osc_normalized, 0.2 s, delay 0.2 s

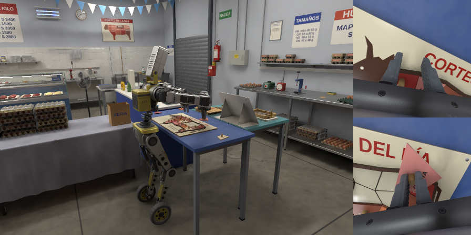R 451 -174 84, 1 0 -100, 44 -90 0, 12. L 464 156 73, 20 4 -98, 22 -98 0, 34. Base. Camera -660 -1717 629, 46 85 -27, 88 -48 -2

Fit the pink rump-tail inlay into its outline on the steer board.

[-0.239, 0.076, -0.002, 0.000, 0.000, -0.197, 0.99, 0.107, 0.271, -0.001, 0.017, -0.036, 0.072, 0.38, 0.000, 0.000, 0.000]
